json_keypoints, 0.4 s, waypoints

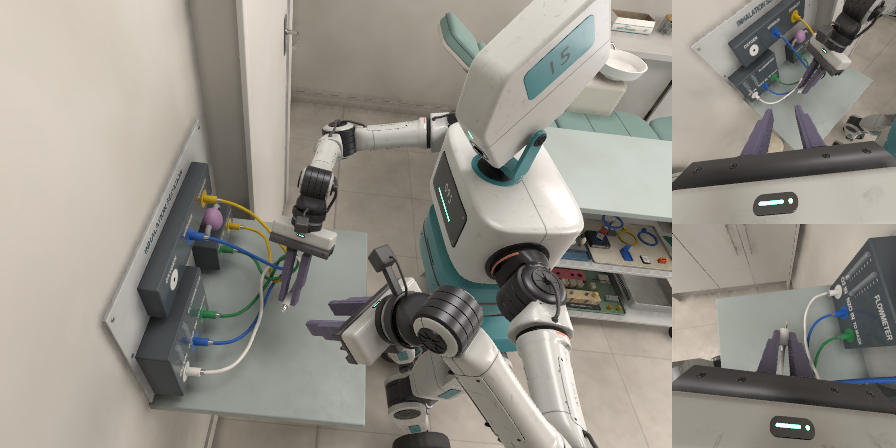R 472 120 171, 19 47 -86, 92 -40 -2, 16. L 416 288 373, 44 -46 -77, -72 -69 0, 40. Base. Camera 481 648 996, -11 -66 -74, -99 6 10
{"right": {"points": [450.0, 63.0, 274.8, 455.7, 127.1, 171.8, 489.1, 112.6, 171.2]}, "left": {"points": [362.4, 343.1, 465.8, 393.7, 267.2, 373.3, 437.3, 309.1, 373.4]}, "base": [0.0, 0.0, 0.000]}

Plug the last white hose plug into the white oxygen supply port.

{"right": {"points": [485.7, 67.9, 299.4, 520.7, 133.2, 204.4, 534.0, 118.0, 201.1]}, "left": {"points": [362.6, 342.9, 465.8, 394.0, 267.0, 373.2, 437.5, 308.8, 373.4]}, "base": [-0.1, 0.0, 0.000]}
